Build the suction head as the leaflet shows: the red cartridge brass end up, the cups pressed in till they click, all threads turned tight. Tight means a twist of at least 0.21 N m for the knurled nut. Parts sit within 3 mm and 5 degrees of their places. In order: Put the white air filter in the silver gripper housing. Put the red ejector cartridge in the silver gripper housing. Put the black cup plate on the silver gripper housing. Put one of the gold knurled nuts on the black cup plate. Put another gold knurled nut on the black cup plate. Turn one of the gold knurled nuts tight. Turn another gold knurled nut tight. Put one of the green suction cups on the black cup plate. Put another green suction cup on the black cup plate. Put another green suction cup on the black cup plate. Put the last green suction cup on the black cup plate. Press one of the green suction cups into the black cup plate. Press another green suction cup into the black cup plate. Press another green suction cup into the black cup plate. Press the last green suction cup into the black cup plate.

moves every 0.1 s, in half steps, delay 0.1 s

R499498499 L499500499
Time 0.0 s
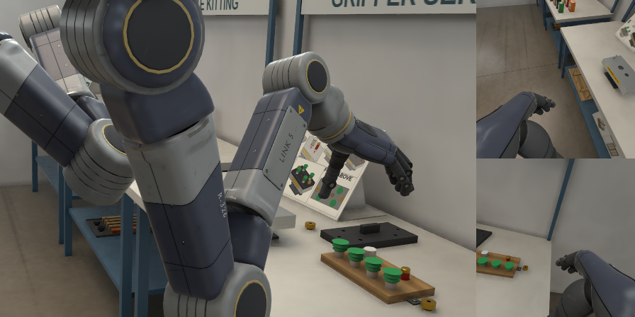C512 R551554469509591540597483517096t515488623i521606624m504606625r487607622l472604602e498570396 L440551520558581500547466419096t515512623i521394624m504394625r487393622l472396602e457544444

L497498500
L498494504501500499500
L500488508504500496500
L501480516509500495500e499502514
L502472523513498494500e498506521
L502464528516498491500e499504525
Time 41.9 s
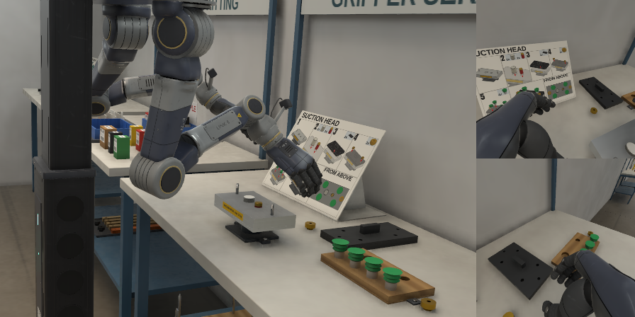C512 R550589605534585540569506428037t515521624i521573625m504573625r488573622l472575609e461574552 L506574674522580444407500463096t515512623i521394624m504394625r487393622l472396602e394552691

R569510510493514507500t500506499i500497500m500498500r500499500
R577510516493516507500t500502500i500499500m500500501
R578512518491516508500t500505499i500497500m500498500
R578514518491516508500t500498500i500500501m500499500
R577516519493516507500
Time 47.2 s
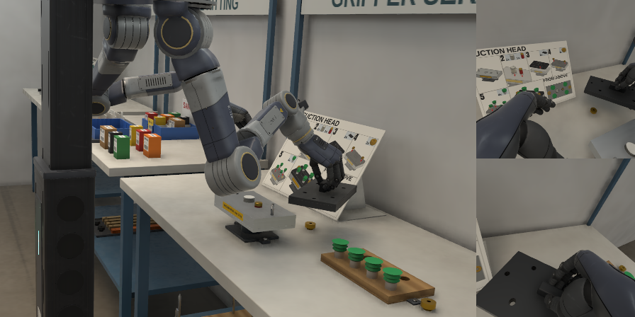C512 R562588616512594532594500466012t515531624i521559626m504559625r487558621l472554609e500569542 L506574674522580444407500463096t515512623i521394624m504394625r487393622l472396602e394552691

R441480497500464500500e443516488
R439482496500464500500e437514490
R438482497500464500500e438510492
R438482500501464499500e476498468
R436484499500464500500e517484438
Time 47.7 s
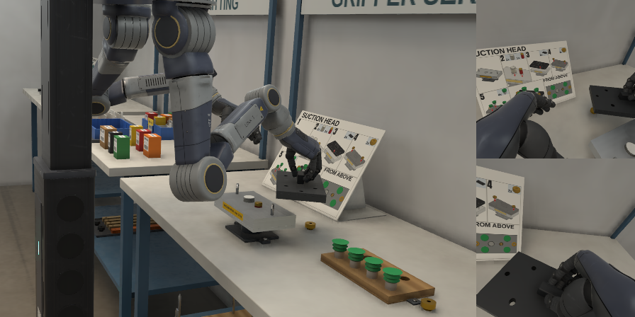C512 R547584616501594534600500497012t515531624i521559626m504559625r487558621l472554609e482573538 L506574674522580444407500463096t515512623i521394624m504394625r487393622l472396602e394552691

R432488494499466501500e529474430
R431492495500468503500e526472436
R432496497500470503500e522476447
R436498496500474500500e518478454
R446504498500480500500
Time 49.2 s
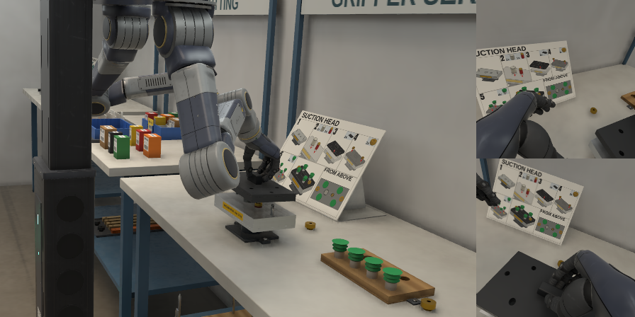C512 R517586616485594531590500544012t515531624i521559626m504559625r488559622l472554609e490562514 L506574674522580444407500463096t515512623i521394624m504394625r487393622l472396602e394552691

R500500500501496499500
R500498500501496499500
R499498499
R499500499500498497500
R499500499
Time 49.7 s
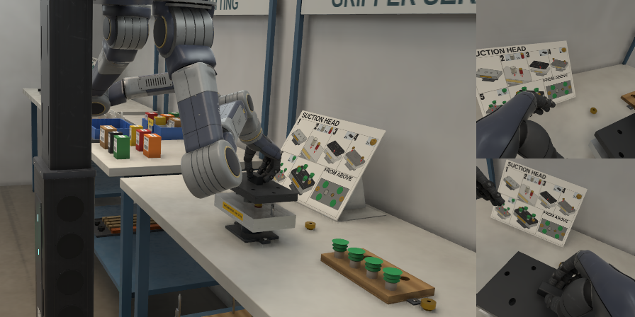C512 R517587617485594531588499548012t515532624i521559626m504559625r488559622l472554609e491561513 L506574674522580444407500463096t515512623i521394624m504394625r487393622l472396602e394552691

R497500497
R497502497
R500502497
R499502499
R497502497
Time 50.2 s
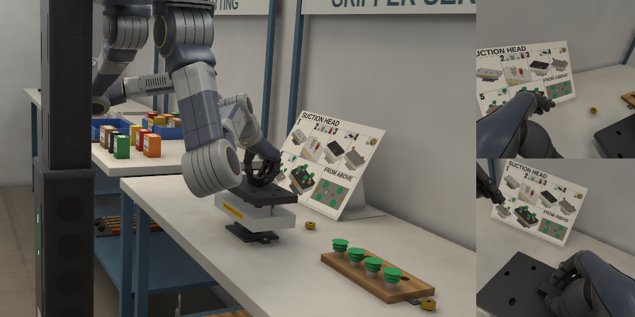C512 R517588617486594531588498548012t515532624i521559626m504559625r488559622l472554609e491560512 L506574674522580444407500463096t515512623i521394624m504394625r487393622l472396602e394552691

R497504497
R499504499
R499504499
R499506499
R497506497
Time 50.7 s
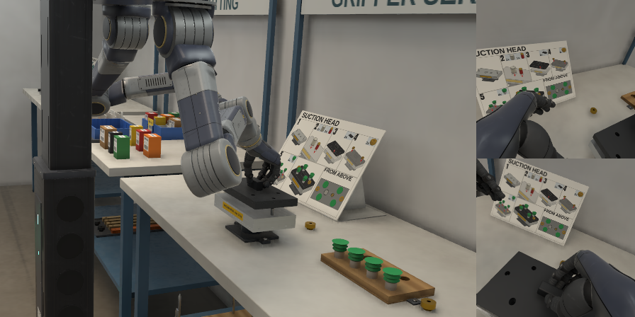C512 R517590617486594531588498548012t515532624i521559626m504559625r488559622l472554609e491560511 L506574674522580444407500463096t515512623i521394624m504394625r487393622l472396602e394552691

R497506497
R497506497
R499506499e510492496
R499504499e517490495
R500504497e517492495
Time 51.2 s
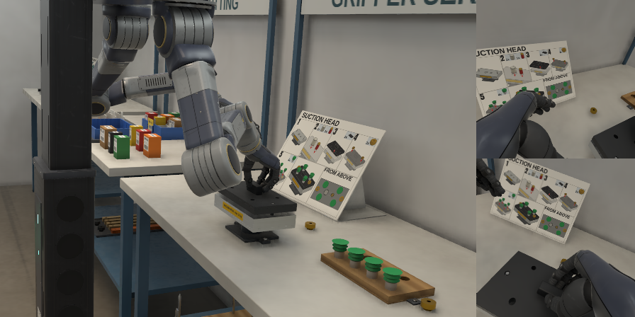C512 R517593617486594531588498548012t515532624i521559626m504559625r488559622l472554609e492559510 L506574674522580444407500463096t515512623i521394624m504394625r487393622l472396602e394552691

R500506497e510496496
R499504499
R496502498
hold
hold
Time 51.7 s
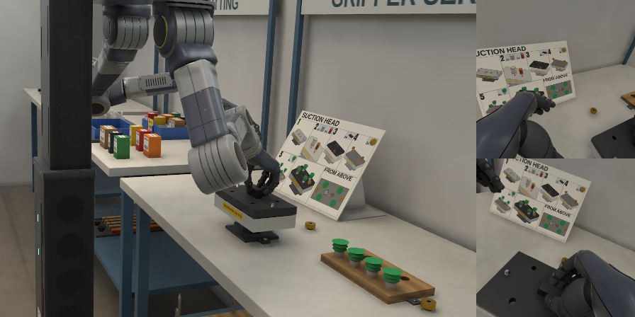C512 R517596617486594531588498548012t515532624i521559626m504559625r488558622l472554609e494558510 L506574674522580444407500463096t515512623i521394624m504394625r487393622l472396602e394552691

hold
hold
hold
R497494497
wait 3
R497498500t500513496i500492497m500497499r500498499
Rt499500500i500499500m500499500r500499500
Rt500499500i500502500m500502500r500502500l500502500
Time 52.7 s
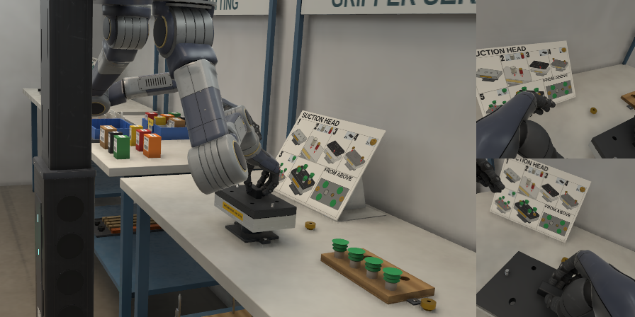C512 R517596617486594531588498548013t515531624i521559626m504559625r488559622l472554609e494558510 L506574674522580444407500463096t515512623i521394624m504394625r487393622l472396602e394552691

Rt500498500i500503500m500503500r500503500l500503500
Rt500497500i500504500m500504500r500504500l500505500
Rt500493500i500508500m500508500r500509500l500509500
Rt500494500i500508500m500508500r500509500l500512500
Rt500497500
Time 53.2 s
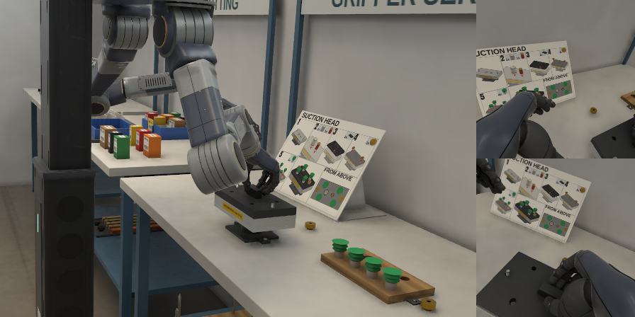C512 R517595617486594531588497548023t515526624i521565626m504565626r487564622l472560609e494558510 L506574674522580444407500463096t515512623i521394624m504394625r487393622l472396602e394552691

Rl500508500
hold
hold
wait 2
R499498499
R499492499
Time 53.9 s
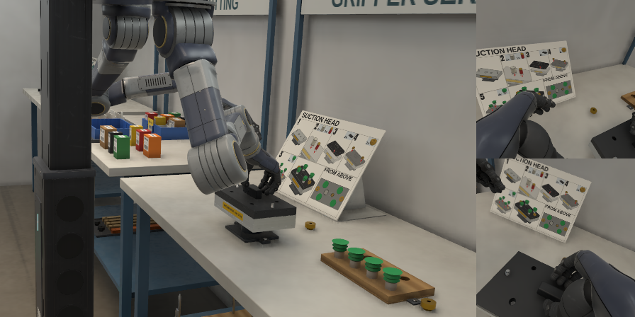C512 R517595617486594531588498548032t515523624i521570626m504570626r487570622l472572609e494558510 L506574674522580444407500463096t515512623i521394624m504394625r487393622l472396602e394552691

R499480499
R499470496
R502464490
R506468486
R508478485
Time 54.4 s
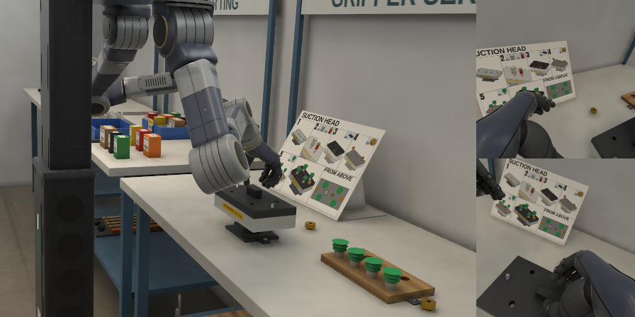C512 R517589616486594531588498548032t515523624i521570626m504570626r487570622l472572609e495557510 L506574674522580444407500463096t515512623i521394624m504394625r487393622l472396602e394552691

R505488487
R500494492
hold
hold
hold
